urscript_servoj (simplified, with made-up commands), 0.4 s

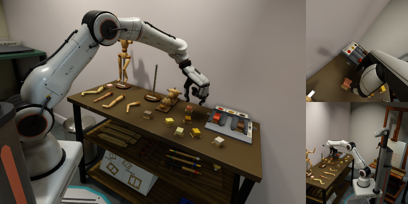R joints 49 37 69 -59 73 60, 450 -626 77, 0 -1 -100, -41 -91 1, 30, tips 21 31 176, 21 102 178, 9 62 103, -14 58 91, -30 56 84. Torso joints 281. Base. Camera -404 -333 450, 90 -7 -43, -3 -99 11
servoj([0.8589, 0.6430, 1.2029, -1.0279, 1.2745, 1.0473])
rq_move(198)
set_thumb([0.021, 0.031, 0.176])
set_index([0.021, 0.102, 0.178])
set_middle([0.009, 0.062, 0.103])
set_ring([-0.014, 0.058, 0.091])
set_little([-0.030, 0.056, 0.084])
set_torso([0.281])
set_base([0.000, 0.000, 0.0000])

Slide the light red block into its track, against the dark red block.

servoj([0.8348, 0.6505, 1.2262, -1.0177, 1.2592, 1.0750])
rq_move(199)
set_middle([0.008, 0.062, 0.105])
set_ring([-0.014, 0.057, 0.094])
set_little([-0.030, 0.055, 0.084])
set_base([0.000, 0.000, 0.0002])
